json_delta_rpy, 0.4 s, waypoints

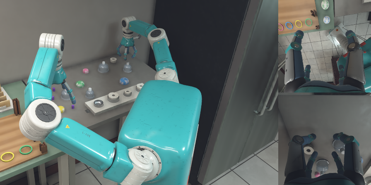R 380 -760 67, -1 -1 -100, -14 99 0, 63, tips 0 -38 123, 38 0 123, 0 39 124, -38 0 123. L 412 76 301, 0 0 -100, 0 -100 0, 126, tips 0 73 123, 73 0 123, 0 -73 123, -73 0 123. Base. Camera -79 954 1023, 17 -81 -57, -96 -27 10

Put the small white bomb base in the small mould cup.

{"right": {"position": {"x": 0.3, "y": -0.1, "z": 0.0}, "index": {"index_x": 1.0, "index_y": 0.0, "index_z": -0.1}, "middle": {"middle_x": 0.0, "middle_y": 0.1, "middle_z": -0.1}, "ring": {"ring_x": -0.6, "ring_y": 0.0, "ring_z": -0.1}}, "left": {"position": {"x": 0.5, "y": 0.0, "z": -0.3}}, "base": {"forward": 47.8, "left": 0.0, "turn_left": 0.0}}
